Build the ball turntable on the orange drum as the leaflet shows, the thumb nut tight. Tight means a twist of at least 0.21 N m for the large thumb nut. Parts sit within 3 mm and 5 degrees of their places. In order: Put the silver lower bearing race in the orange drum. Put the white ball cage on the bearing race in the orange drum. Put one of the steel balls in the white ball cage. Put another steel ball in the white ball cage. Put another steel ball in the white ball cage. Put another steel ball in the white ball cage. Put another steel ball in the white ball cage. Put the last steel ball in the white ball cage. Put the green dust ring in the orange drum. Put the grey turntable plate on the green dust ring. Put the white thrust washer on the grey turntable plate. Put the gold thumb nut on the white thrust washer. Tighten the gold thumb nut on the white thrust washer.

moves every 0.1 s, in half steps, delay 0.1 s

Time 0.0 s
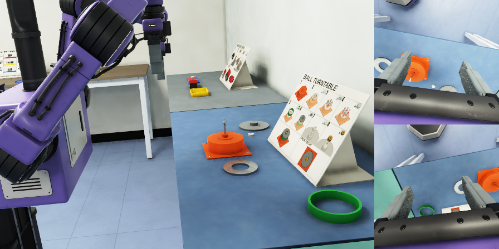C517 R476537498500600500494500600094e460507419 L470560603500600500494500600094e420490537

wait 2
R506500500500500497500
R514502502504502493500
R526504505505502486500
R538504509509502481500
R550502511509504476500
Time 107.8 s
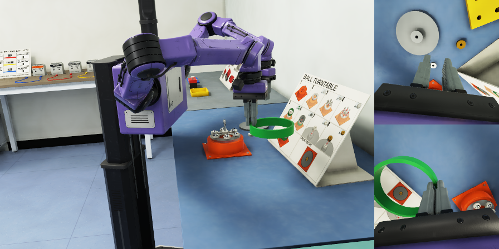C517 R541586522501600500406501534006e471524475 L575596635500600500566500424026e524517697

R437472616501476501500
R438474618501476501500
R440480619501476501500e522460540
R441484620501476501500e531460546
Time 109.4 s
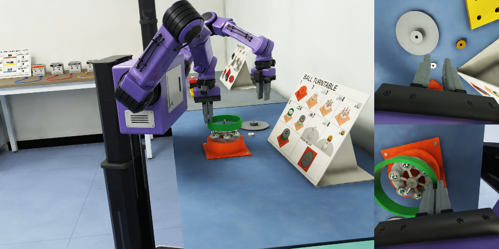C517 R512603582500600501400500494006e496507509 L575596634500600500566500424026e524517697

hold
hold
R499512501
R500526503499498499500
R500540503
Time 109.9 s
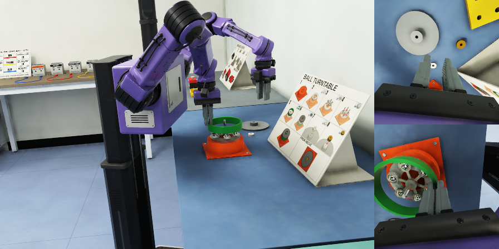C517 R512604582500600501400501494006e497508510 L574596635500600500566500424026e524517697

R500542503e525514518
R500538500
R499530499
R499518499
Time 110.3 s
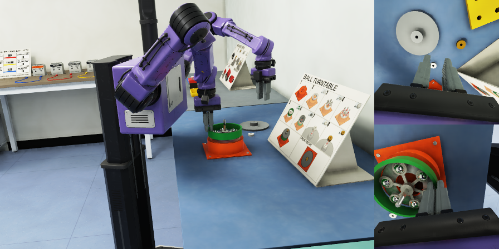C517 R512612582501600500400501493006e501510513 L575596635500600500566500424026e524517697

R500508500500500500515
R500502500500502500506
hold
hold
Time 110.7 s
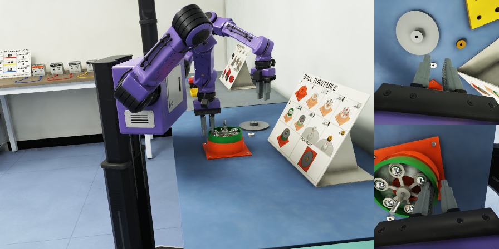C517 R512614582501600500400501493012e502510514 L574596635500600500566500424026e524517697

hold
hold
hold
hold
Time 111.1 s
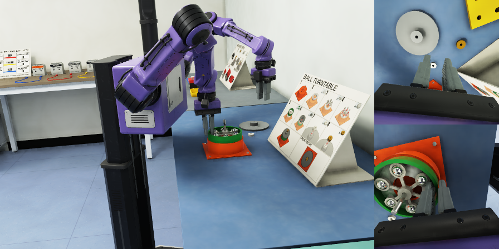C517 R512614582501600500400501494012e502510514 L575596635500600500566500424026e524517697

R500480500 L495488509
R503458497 L489480520500500500506
R511430483 L476498543
R520416464 L462530560500500500515e470566576
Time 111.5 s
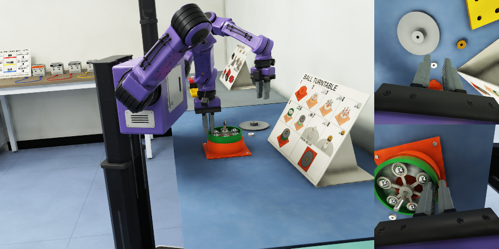C517 R512611582501600500400501494012e500509513 L574595636500600500566500424032e523517699

R537416438 L461572562e482604585
R547426418 L467596552500500500505e492612572
R555440401 L481612537e501584542
R555450390 L486610523e506554520
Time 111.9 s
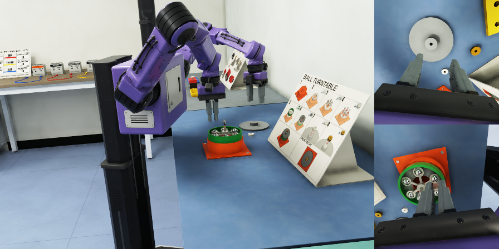C517 R517597574501600501400501494012e491509500 L568604646500600499565499424052e519531712

R552458384 L492590512e513532504
R549464381 L493564504e513518498
R546470381 L499534501e510510498
R546474379 L500516500e504508501
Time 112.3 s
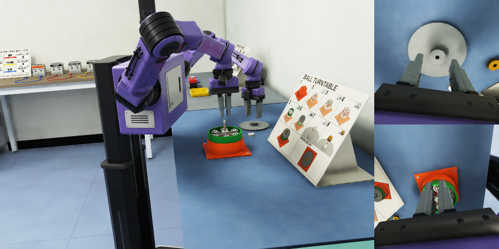C517 R527589554501600501400501494012e481514486 L566620649500600500566500424052e520538714

R545482377 Le501506501
R542488374496500502500
R539500374
R536510375e472546465
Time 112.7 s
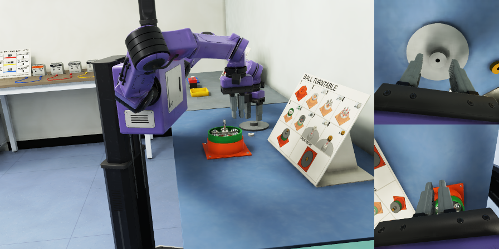C517 R535585534501600501400501494012e473521477 L566623649500600500566500424052e521540714

R532532385e478554465
R526550397
R515558429
R509554459
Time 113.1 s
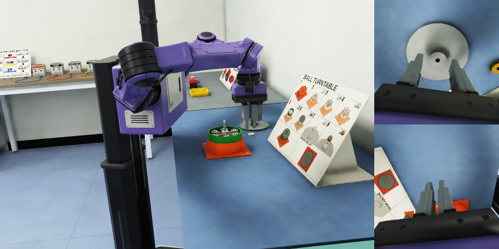C517 R541589514500600500400500494012e468530471 L566622649500600500566500424052e521540714

R504536484
hold
L499500501
hold
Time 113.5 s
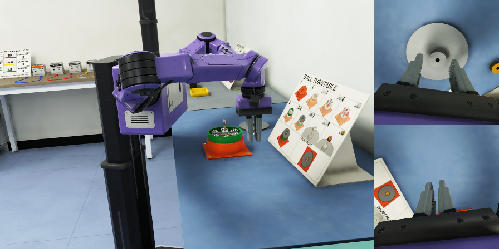C517 R542596509500600500400500494012e468533470 L566622649500600500566500424052e521540714

hold
L500512497
L501526496
L503536497501500501500
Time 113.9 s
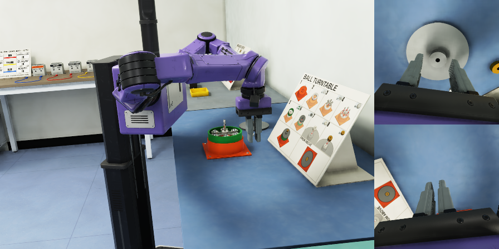C517 R542596508500600499400500494012e468533470 L566623648500600500566500425052e521540714

L501534499
L500522500
hold
hold
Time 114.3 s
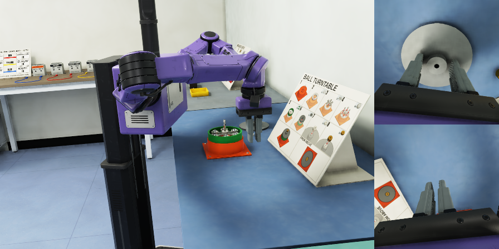C517 R542596508500600499400500494012e468533470 L566629648500600501566501424052e524539712

hold
L500500500500500500460
L500500500500500500460
L500500500500500500460
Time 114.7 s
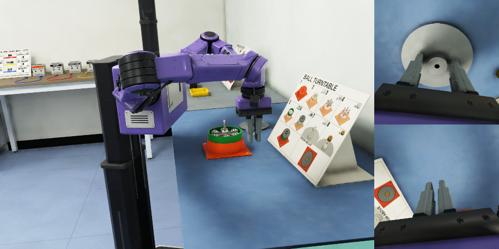C517 R542596508500600499400500494012e468533470 L566629648500600500566500424037e524539712

L500500500500500500490
L500492500500500500490
L500480500500500500490
L500468500
L500464500
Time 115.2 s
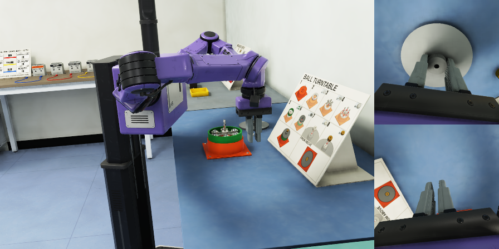C517 R542596508500600499400500494012e468533470 L566628648500600500566501424035e524539712

L500468500
hold
hold
hold
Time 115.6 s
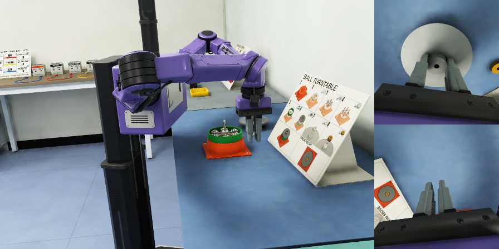C517 R542596508500600499400500494012e468533470 L566622648500600500566500424035e522538713

L498478496
L494456486
L486428462
L476414438e506444470
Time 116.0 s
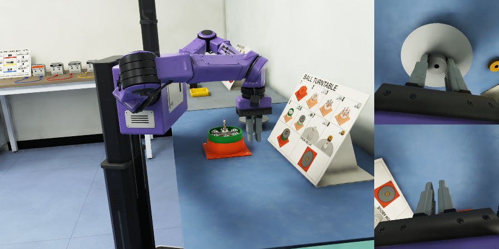C517 R542596509500600499400500494012e468533470 L566619648500600500566500424035e521537713

L465410417500500500500
L459416403
L452426397
L446434391
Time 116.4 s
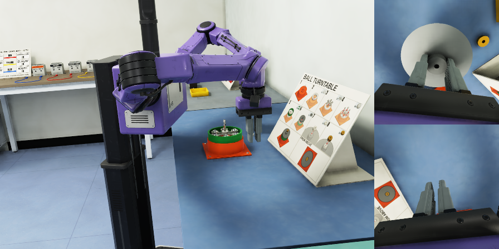C517 R542596508500600499400500494012e468533470 L561605635500600501566500425035e523525706

L439440390
L435446389e510438413
L430452387e509444412
L428460387
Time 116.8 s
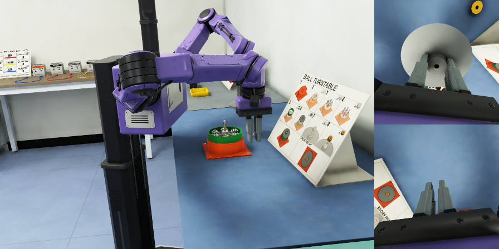C517 R542596508500600499400500494012e468533470 L551594616500600501566501425035e525512691

L422470388
L419480390
L418500395
L421520406
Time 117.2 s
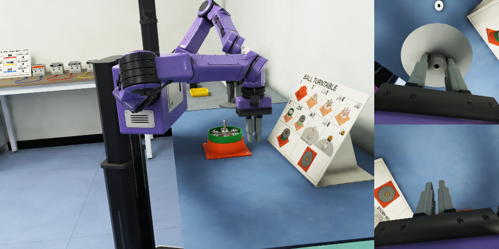C517 R542596508500600499400500494012e468533470 L539588597500600501566501425035e525503674

L442538434
L464544463
L485534486
hold
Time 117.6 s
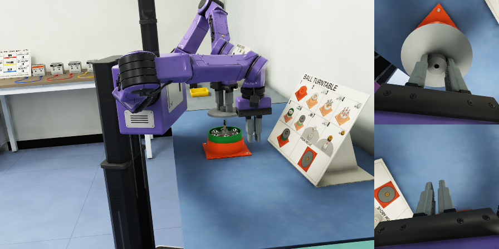C517 R542596508500600499400500494012e468533470 L528593584500600501566501425035e525500658

hold
hold
hold
L500508497e508506497
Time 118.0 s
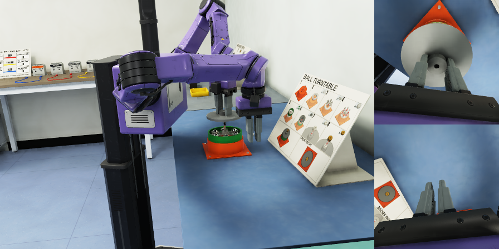C517 R542596508500600499400500494012e468533469 L527595584500600500566500425035e526500657

L501518499
L500524500
L500522500
L499514499
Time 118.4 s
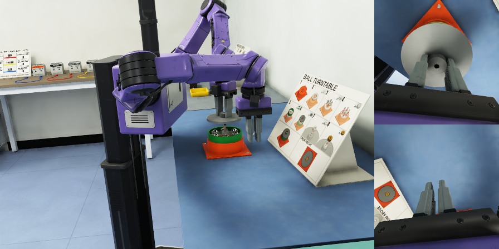C517 R542596508500600499400500494012e468533469 L527598583500600500566500425035e527501656

hold
hold
hold
L501512501
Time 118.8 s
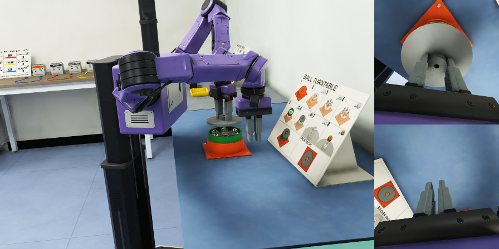C517 R542596508500600499400500494012e468533469 L527600583500600500566500425035e528501655

L500526500
L499540501
L499542501
L499538501
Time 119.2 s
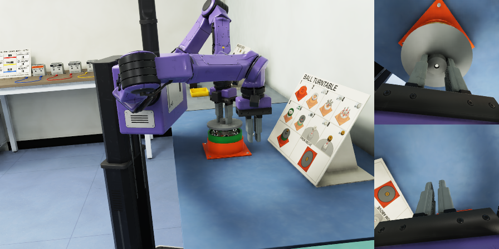C517 R542596508500600499400500494012e468533469 L527605583500600500566500425035e529502653

L500530500
L500518500
L500508500501500499514
L500502500500500500511
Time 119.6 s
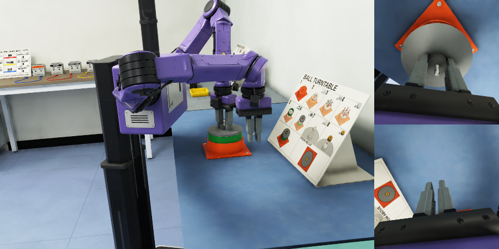C517 R542596508500600499400500494012e468533469 L527610583500600500566500425035e530503650

hold
hold
hold
hold
L499480501
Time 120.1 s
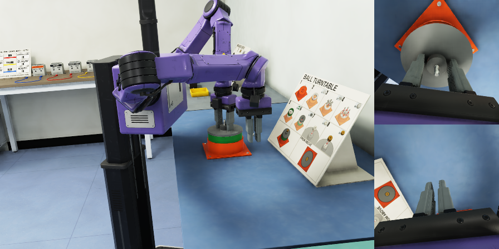C517 R542596508500600499400500494012e468533469 L527610583500600500566500425046e530504649

L500456503
L506424506
L516406518
L539420543e488496585
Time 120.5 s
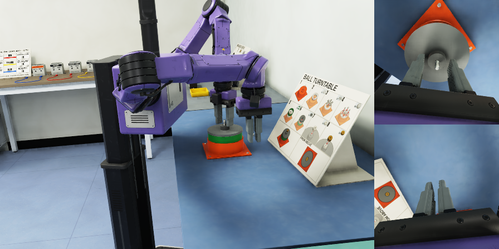C517 R542596508500600499400500494012e468533469 L528604584500600500566500425046e528502653

L563450570500500500497e498512598
L579496591500500500507e513530597
L585526597e515536589
L580552593e520542574
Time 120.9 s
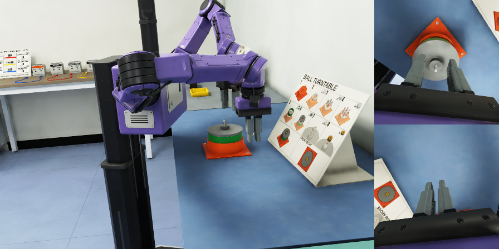C517 R542596508500600499400500494012e468533469 L536593593500600499566500425043e527503669

L575568587501500499495e523546563
L567582580e525550552
L561592575e527552542
L553602566e532552527
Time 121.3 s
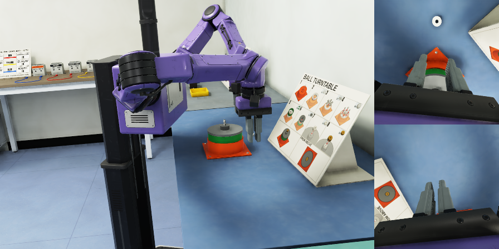C517 R542596508500600499400500494012e468533469 L549603609500600499566499425038e531511682

L542604554e534550513
L528592535e533540501
L515570519
L506540508
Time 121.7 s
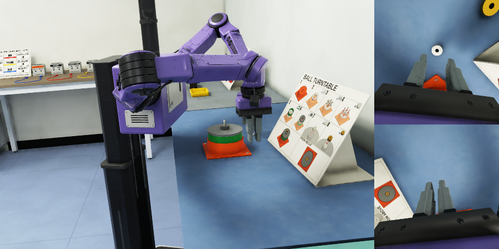C517 R542596509500600499400500494012e468533469 L557621618500600499566500425038e536520686

hold
hold
L500502500
hold
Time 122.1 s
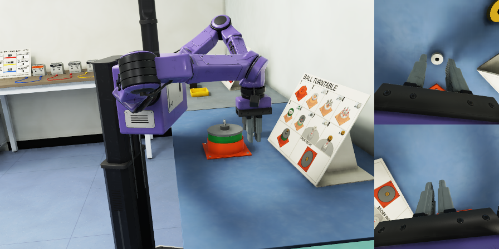C517 R542596508500600499400500494012e468533469 L558626619500600500566499425038e538521685

L500502500
L500510500
L500522500
L500530500
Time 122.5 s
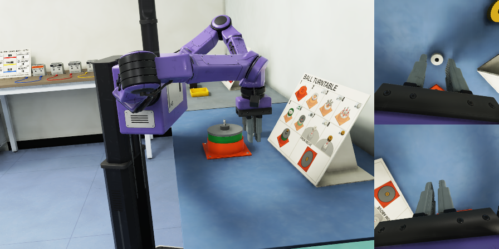C517 R542596508500600499400500494012e468533469 L558627619500600500566499425038e538522685

L501528499501500501500
L500518497
hold
hold
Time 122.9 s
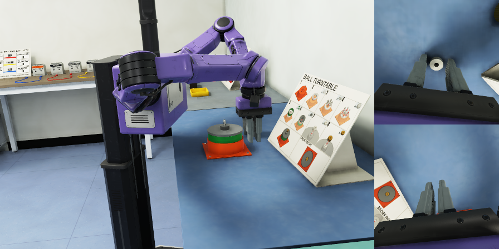C517 R542596508500600499400500494012e468533469 L558631619500600500566500425038e541523682

L499500501
L499500501500500500462
hold
L500500500
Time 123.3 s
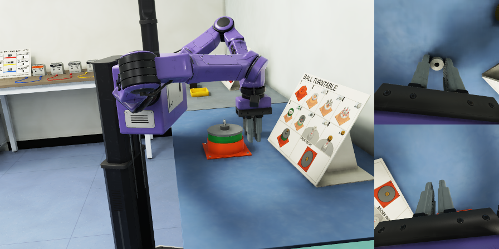C517 R542596508500600499400500494012e468533469 L558631619500600500566500425023e541523682

hold
L500492500
L500480500
L500468500
L500464500
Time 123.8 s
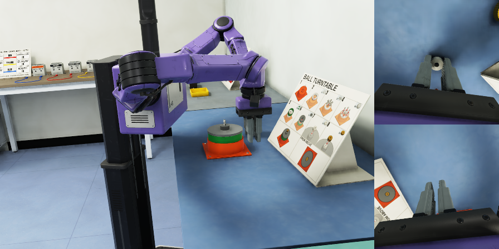C517 R542596508500600499400500494012e468533469 L558629619500600500566500425023e540523682

L500470500
L500482500500500500500
L500494500
hold
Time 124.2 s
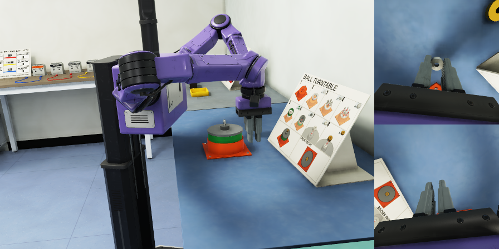C517 R542596508500600499400500494012e468533469 L558625619500600500566500425023e538520684

hold
L497482497e495498509
L494460492
L482428478
L466410463
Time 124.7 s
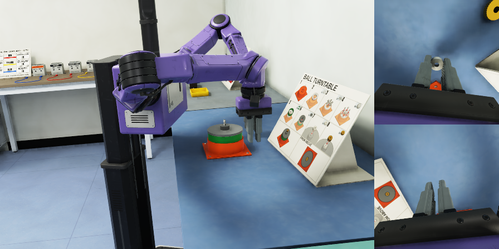C517 R542596508500600499400500494012e468533469 L558622619500600500566500425023e537520685

L453400447
L443402435
L437410427e472452460
L430420420e476456450
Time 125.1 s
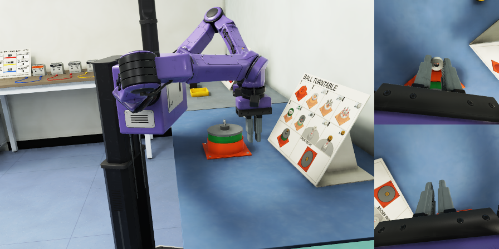C517 R542596508500600499400500494012e468533469 L551606611501600500566500425023e531511682

L424432414499500501500e479460438
L420448410e481460427
L418476409e486468415
L423504413
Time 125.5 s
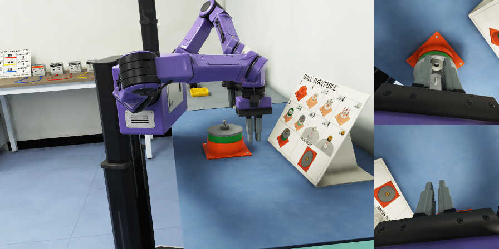C517 R542596508500600499400500494012e468533470 L539593596501600500566500425023e527503672

L443528435
L465538461
L485530483
hold
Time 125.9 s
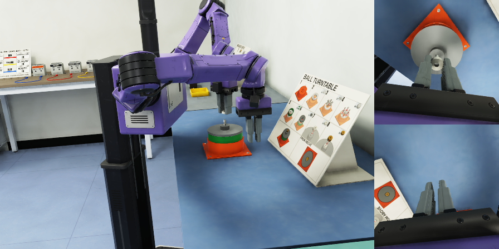C517 R542596508500600499400500494012e468533470 L528596584501600501566500425023e526500658

hold
hold
L500500500
L500502500
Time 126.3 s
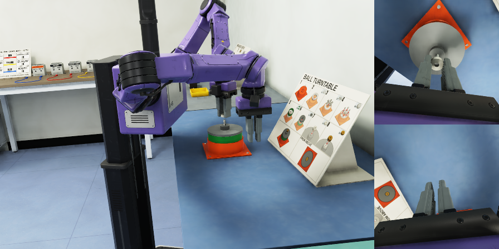C517 R542596508500600499400500494012e468533470 L527598584500600500566500425023e526501656

L500510500
L500518500
L500524500
L501522499
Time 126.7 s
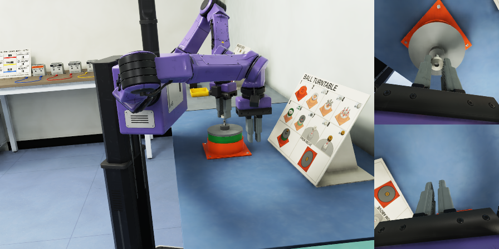C517 R542596508500600499400500494012e468533469 L527599584500600500566500425023e527501656

L500516500
hold
hold
hold
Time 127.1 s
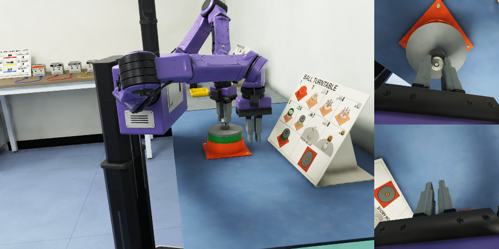C517 R542596508500600499400500494012e468533469 L528602583500600500566500425023e528502654

L500506500
L500516500
L500522500
L500522500
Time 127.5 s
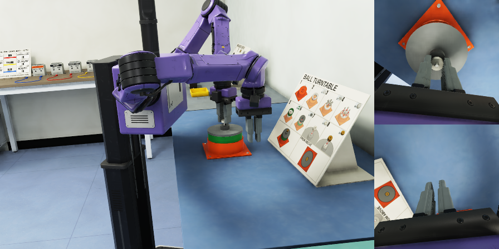C517 R542596508500600499400500494012e468533469 L527604583500600500566500425023e528502653

L500514500
L500508500501500499515
L500502500500500500511
hold
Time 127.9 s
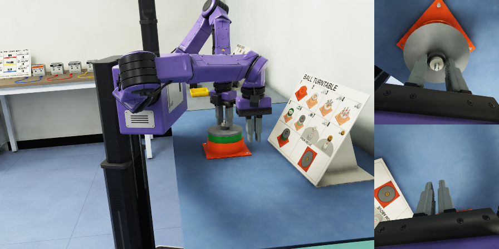C517 R542596508500600499400500494012e468533469 L528606583500600500566500425037e529502652

L500500500500500500500
hold
hold
hold
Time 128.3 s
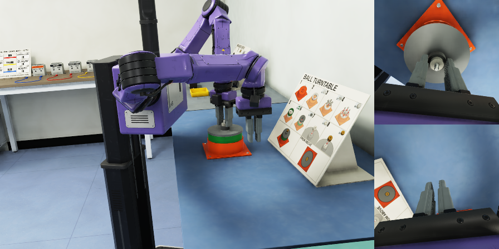C517 R542596508500600499400500494012e468533469 L528606583500600500566500425034e529502651

hold
L499480501
L500458503
L506426514500504500500
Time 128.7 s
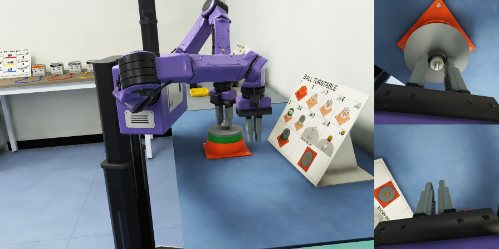C517 R542596508500600499400500494012e468533469 L527605583501600500566500425034e528502652

L515408528500508500500e486492575
L530410556500520500500
L549428579500532500500
L566456596501540501500
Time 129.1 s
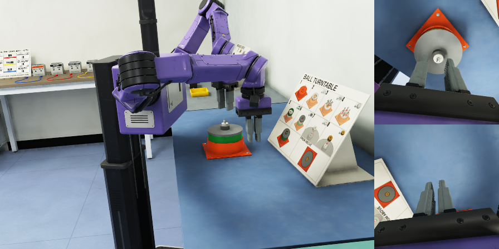C517 R542596508500600499400500494012e468533469 L530590589501600500560499420034e526501663

L579476600501544501503
L590496597501544501500
R500500500 L597510589503546500503
L603526578503546500500e524572567
